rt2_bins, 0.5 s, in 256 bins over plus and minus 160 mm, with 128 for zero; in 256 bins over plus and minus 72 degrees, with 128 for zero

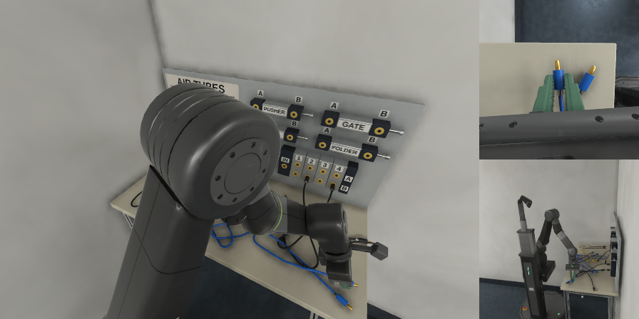R -273 -418 838, -42 -4 -91, -10 100 1, 13. Base. Head -63 37. Camera -133 -80 1416, 36 -71 -60, -89 -45 0

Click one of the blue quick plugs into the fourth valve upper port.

0 145 89 204 128 128 162 254 128 128 128 128 128
